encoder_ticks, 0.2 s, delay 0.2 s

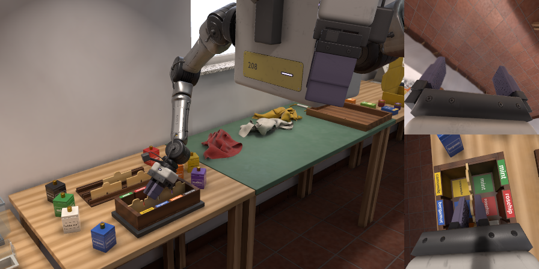R joints -19 60 -48 104 -47 -33 -75, 261 -371 89, 71 7 -70, 10 -99 0, 15. L joints -9 119 19 113 -65 77 -22, 429 420 670, 19 -2 -98, -77 -62 -13, 94. Torso joints 581. Camera 797 691 785, -54 -76 -37, -81 58 0
1836,2726,1499,3227,1509,1675,1193,15,1948,3398,2268,3330,1313,2924,1799,94,581

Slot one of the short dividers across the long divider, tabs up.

1758,2822,1532,3294,1480,1658,1274,28,1947,3398,2268,3330,1313,2924,1799,94,581
